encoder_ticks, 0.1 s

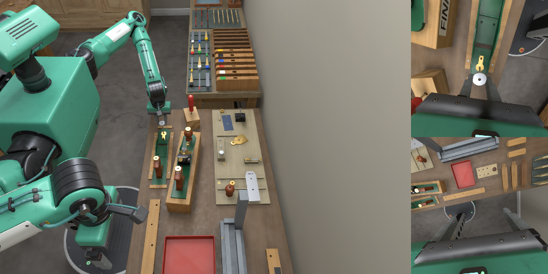R joints 13 118 10 118 126 -97 29, 376 -438 523, 0 0 -100, 0 -100 0, 110. L joints 84 73 -120 137 61 -67 -17, 334 311 104, 0 -1 -100, -100 -3 0, 30. Torso joints 686. Base. Camera 590 -663 1116, -2 65 -76, 100 2 -1
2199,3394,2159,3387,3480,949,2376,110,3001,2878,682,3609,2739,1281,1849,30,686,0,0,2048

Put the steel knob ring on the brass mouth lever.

2199,3394,2159,3387,3480,949,2376,110,2996,2876,681,3606,2733,1285,1852,25,686,0,0,2048
